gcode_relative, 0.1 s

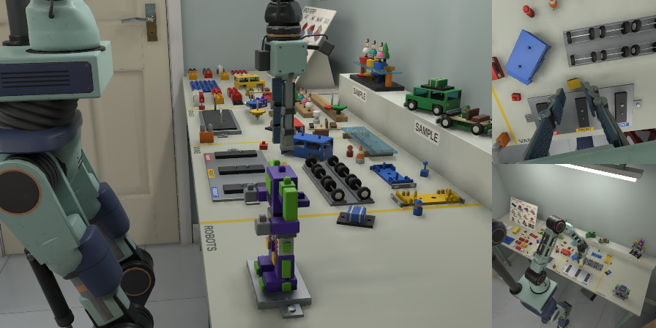R 438 -130 70, 0 -1 -100, 11 -99 1, 39. Base. Camera 229 -1120 349, 13 94 -32, 99 -14 -1

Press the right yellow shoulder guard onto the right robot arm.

G91 G1 X-0.1 Y-1.0 Z-8.0
